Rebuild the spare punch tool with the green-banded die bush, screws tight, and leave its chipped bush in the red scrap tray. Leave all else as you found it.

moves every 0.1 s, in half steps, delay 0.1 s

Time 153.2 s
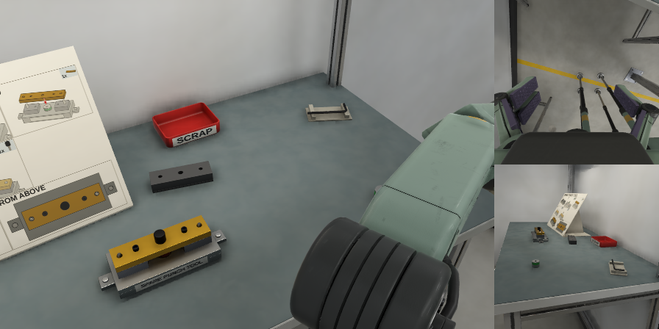C540 R513617286500600499573501569120e571579352

hold
E511508
E535527
E565550
E585564
E583563
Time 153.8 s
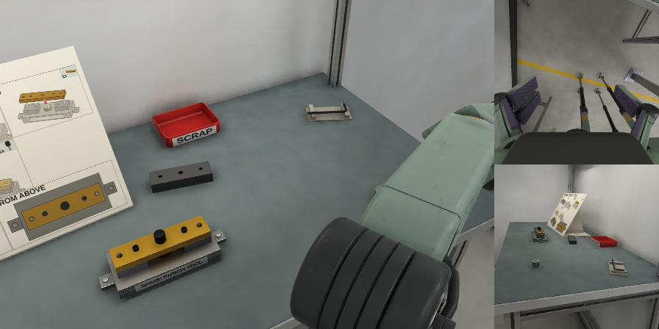C540 R513617286500600499573501569120e571579352

E559544
hold
hold
hold
hold
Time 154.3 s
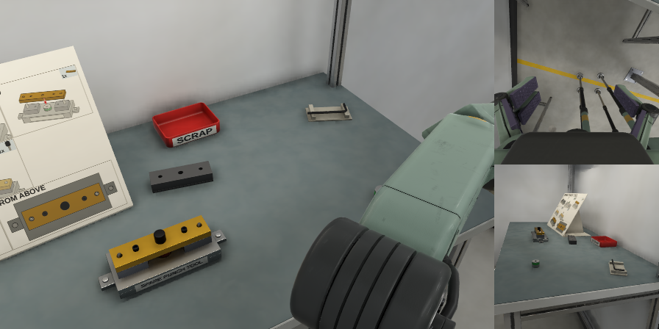C540 R513617286500600499573501569120e571579352

hold
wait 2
B505501498
B514504495
B527508492
B538512488
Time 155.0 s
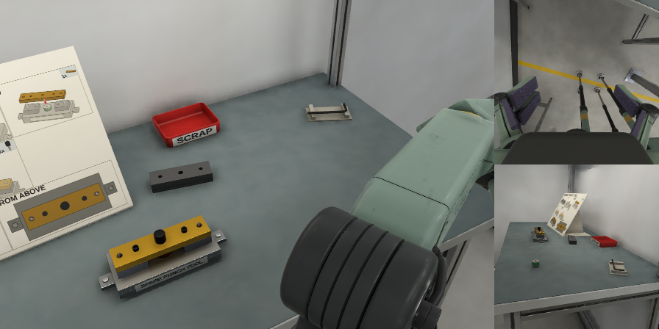C540 R510617289499600500573501568120e569579354

B547514485
B554516483
B559517482
B561517480
B559517480
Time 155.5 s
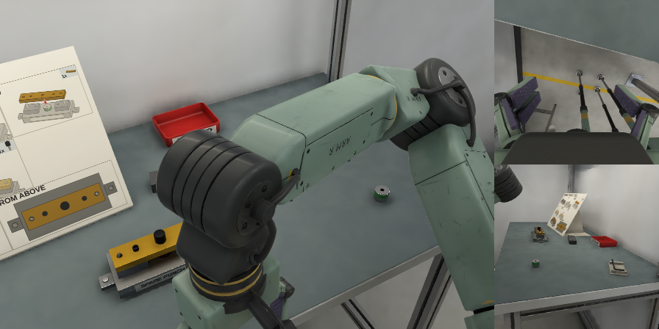C540 R488617312500600499577501563120e552579371

B557516481
B552515484
B544513486
B534510489
B522506493
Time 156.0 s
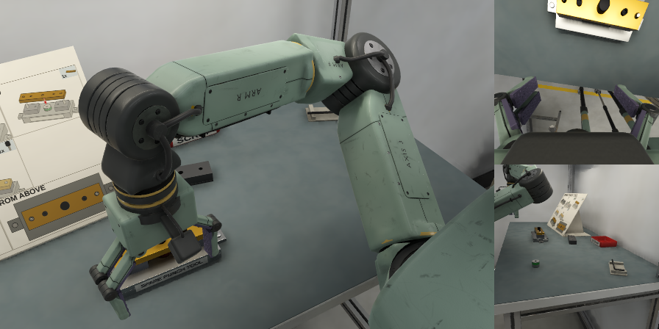C540 R468617336500600499581501558120e535579392

B511503496
hold
hold
hold
hold
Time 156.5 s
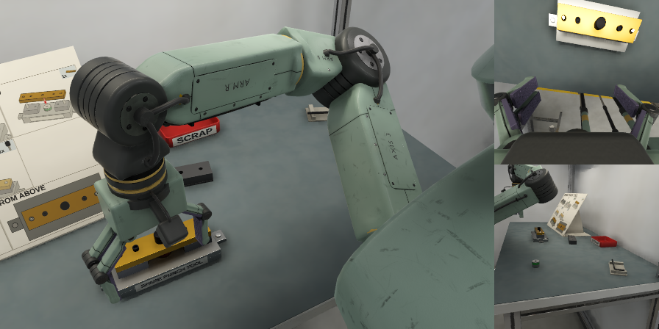C540 R466617340500600499582501557120e532579396

hold
hold
R499500501500500500460
R499500504500500500460
R499498510500500500460
R497498517500500500460
